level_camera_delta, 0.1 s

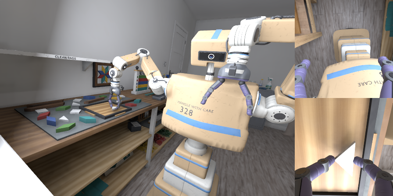R -201 313 912, 1 100 0, 85 -1 -53, 34, tips 0 -25 146, 0 25 146. L 295 112 466, 0 100 0, -83 0 55, 126, tips 0 75 146, 0 -74 147. Base. Camera 1145, 3 24 97, 99 -11 0

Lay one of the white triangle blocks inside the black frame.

R500503500500500500485t500504499i500493498 L500500500 B500500500
